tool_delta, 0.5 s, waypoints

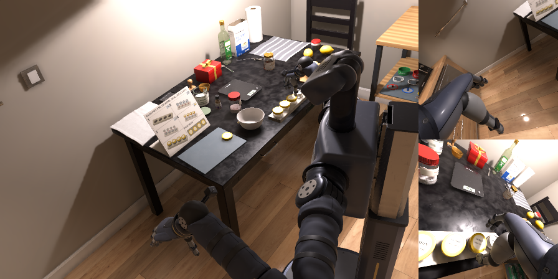R 281 1029 1650, -1 100 1, -33 -1 95, 66, tips 15 6 124, 24 88 125, 6 88 125, -10 41 64, -22 40 58. L -217 846 621, 0 100 0, 85 0 -53, 96, tips 15 12 123, 21 -106 124, 4 -106 125, -13 -107 122, -28 -104 102. Base. Camera 1875, -9 61 78, 99 15 0

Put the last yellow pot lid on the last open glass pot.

R687458490501500481499t500500500i500500500r500499502l501499501 L500500500 B500500500
